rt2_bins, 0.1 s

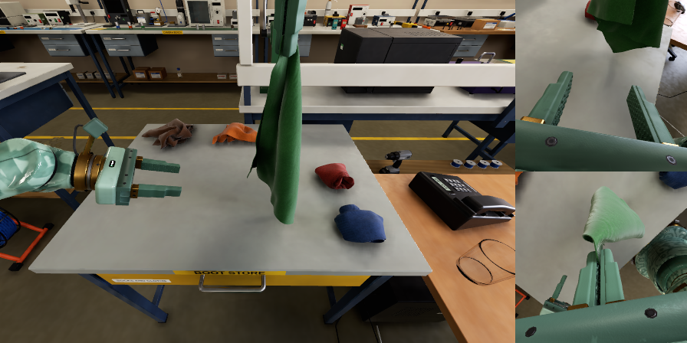R 510 -39 1214, 21 0 -98, -59 -80 -13, 2. L 488 176 975, 29 -86 -42, -95 -31 -2, 60. Base. Head 0 43. Camera 196 0 1270, 73 0 -68, 0 -100 0

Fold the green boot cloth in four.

0 128 128 128 128 128 128 254 128 128 128 128 128 128 116 128 128 128 128 128
